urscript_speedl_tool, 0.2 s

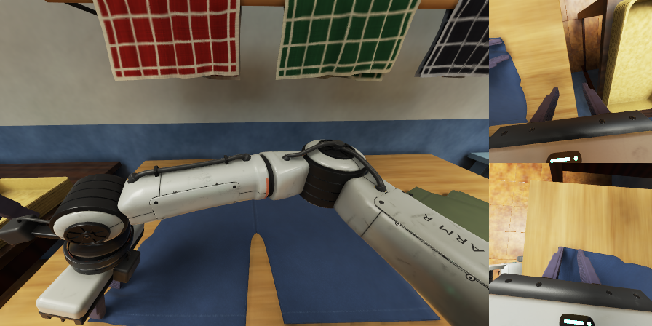R -264 377 142, -38 93 2, 5 0 100, 35. L -467 256 226, -2 94 34, -100 0 -5, 60. Base. Head -8 30. Camera 1195, 0 50 87, 100 0 0

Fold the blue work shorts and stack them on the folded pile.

speedl(in_tool([0.000, 0.000, 0.000, 0.00, 0.02, 0.00]), a=5) # right
rq_move(168) # right
speedl(in_tool([0.000, 0.000, 0.000, 0.00, 0.00, 0.00]), a=5) # left
rq_move(136) # left
set_base([0.000, 0.000, 0.00])
set_head([0.00, 0.00])
